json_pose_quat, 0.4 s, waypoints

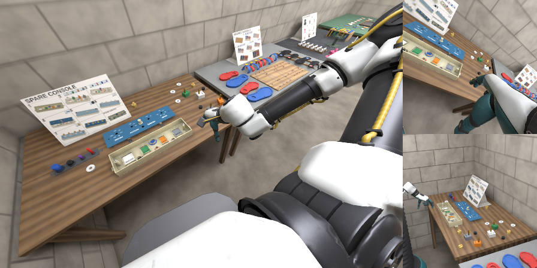R 384 -234 248, 0 0 -100, 100 0 0, 96, tips 15 -12 123, 23 106 124, 6 106 125, -10 40 70, -21 38 64. Base. Head -25 52. Camera 60 -37 704, 55 -26 -79, -42 -91 0
{"arm": {"position": [0.384, -0.234, 0.248], "rotation": [0.001, -0.707, -0.707, 0.000], "gripper": 0.096, "thumb": [0.015, -0.012, 0.123], "index": [0.023, 0.106, 0.124], "middle": [0.006, 0.106, 0.125], "ring": [-0.010, 0.040, 0.070], "little": [-0.021, 0.038, 0.064]}, "base": [0.000, 0.000, 0.000], "head": [-0.438, 0.909]}

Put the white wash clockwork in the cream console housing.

{"arm": {"position": [0.393, -0.246, 0.251], "rotation": [-0.010, -0.711, -0.703, -0.003], "middle": [0.005, 0.106, 0.125], "ring": [-0.010, 0.041, 0.066], "little": [-0.021, 0.039, 0.060]}, "head": [-0.435, 0.908]}
